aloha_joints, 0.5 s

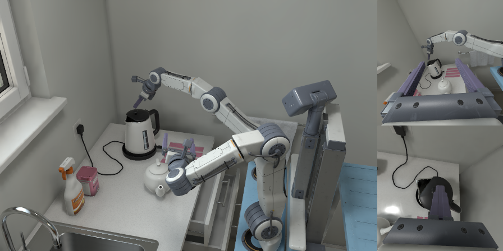R joints 21 51 40 2 53 158, 946 -434 1185, 56 -18 -81, -5 -98 18, 0. L joints 26 -4 120 81 99 48, 601 79 1387, 25 -97 -7, -94 -22 -25, 80. Torso joints 773. Camera 319 1191 2192, 18 -82 -55, -98 -22 1
[0.459, -0.066, 2.100, 1.414, 1.725, 0.839, 1.00, 0.369, 0.889, 0.698, 0.040, 0.932, 2.758, 0.00, 0.773]

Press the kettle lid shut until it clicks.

[0.458, -0.064, 2.098, 1.414, 1.723, 0.839, 1.00, 0.353, 0.883, 0.806, 0.030, 0.827, 2.775, 0.00, 0.773]
